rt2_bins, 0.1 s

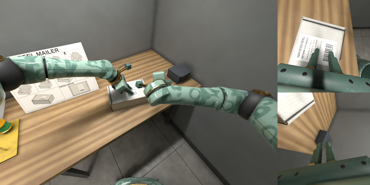R 557 -115 182, 83 -26 -50, 54 16 82, 12. L 568 48 89, 16 -48 -86, -95 -31 -1, 28. Base. Head 0 50. Camera 151 0 567, 64 0 -76, 0 -100 0

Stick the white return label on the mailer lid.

0 128 128 128 128 128 128 227 127 130 135 129 128 128 191 128 128 128 128 128
